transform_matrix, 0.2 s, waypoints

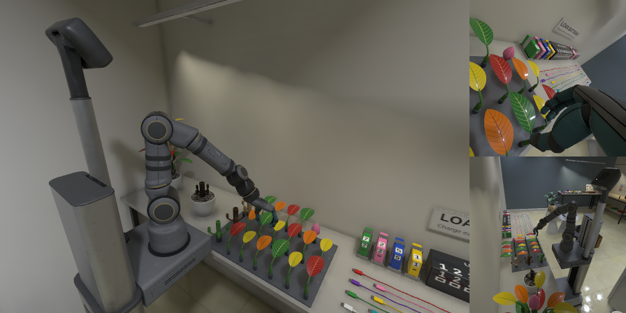R 314 -248 197, -1 0 -100, 34 -94 -1, 31, tips 13 17 105, 20 60 105, 5 60 105. Base. Camera -299 -597 715, 74 59 -34, 62 -78 -2
matrix: 0.939 0.343 -0.005 0.314 0.343 -0.939 0.004 -0.248 -0.004 -0.005 -1.000 0.197; gripper: 0.031; thumb: 0.013 0.017 0.105; index: 0.020 0.060 0.105; middle: 0.005 0.060 0.105
base: 0.000 0.000 0.000

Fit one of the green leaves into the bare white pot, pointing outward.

matrix: 0.997 0.076 -0.001 0.290 0.076 -0.997 -0.004 -0.291 -0.001 0.004 -1.000 0.136; gripper: 0.030; thumb: 0.013 0.018 0.104
